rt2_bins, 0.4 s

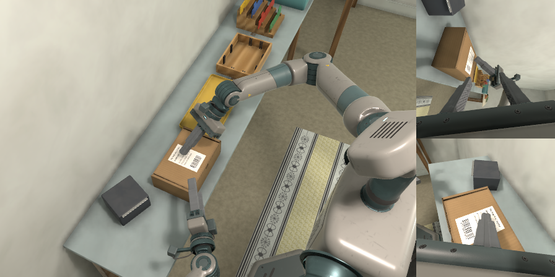R 622 -121 113, 31 63 -71, 90 -44 0, 0. L 491 21 178, 60 -79 -14, 24 1 97, 70. Camera 177 488 1242, 29 -50 -82, -87 -49 0

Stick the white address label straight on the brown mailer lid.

0 124 127 116 128 128 128 255 128 128 128 128 128 128 115
